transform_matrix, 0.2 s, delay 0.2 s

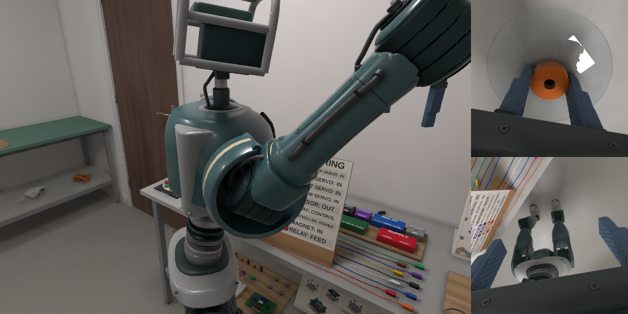R 393 -137 556, 0 0 -100, 0 -100 0, 110. L 401 579 17, 0 0 -100, -26 -97 0, 40. Base. Camera -80 -650 701, 20 91 -37, 98 -21 0
right matrix: 1.000 0.000 0.001 0.393 0.000 -1.000 -0.001 -0.137 0.001 0.001 -1.000 0.556; gripper: 0.110
left matrix: 0.967 -0.256 0.004 0.401 -0.256 -0.967 0.004 0.579 0.003 -0.005 -1.000 0.017; gripper: 0.040
base: 0.000 0.000 0.000

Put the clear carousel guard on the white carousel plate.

left matrix: 0.966 -0.257 0.004 0.397 -0.257 -0.966 -0.005 0.580 0.005 0.004 -1.000 0.035; gripper: 0.031
